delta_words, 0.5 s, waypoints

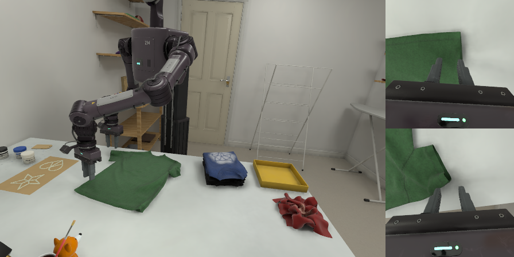R -414 494 1001, -3 100 -1, -99 -3 15, 35. L -398 494 705, -1 100 -8, -86 4 51, 30. Base. Camera 548, 2 34 94, 100 -7 0

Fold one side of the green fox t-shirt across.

R right 1 down 7 near 11 tipaway 1 cw 8 tipright 2 L left 24 down 7 near 30 tipaway 2 ccw 14 tipleft 1 B500500500
